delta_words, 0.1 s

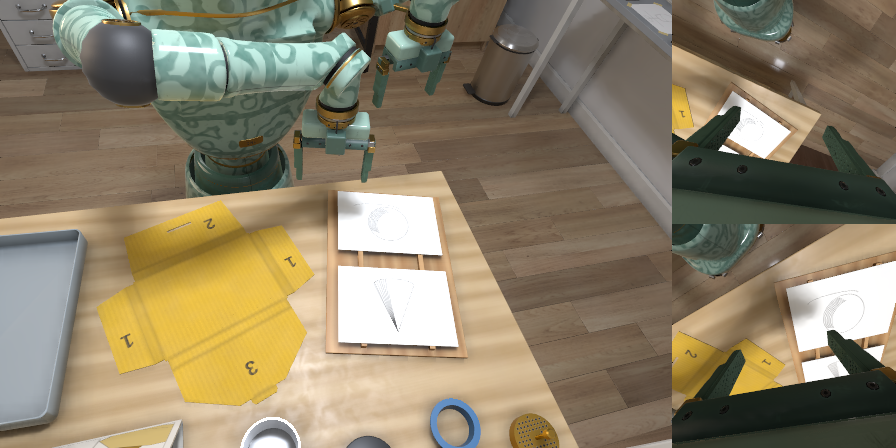R 54 570 522, 4 99 -13, 100 -4 0, 110. L 185 485 663, 0 100 0, 90 0 44, 110. Base. Camera 1479, 9 81 58, 99 -11 0

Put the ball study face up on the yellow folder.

R left 1 down 6 close 16 L right 24 down 4 near 27 tipnear 1 cw 3 close 16
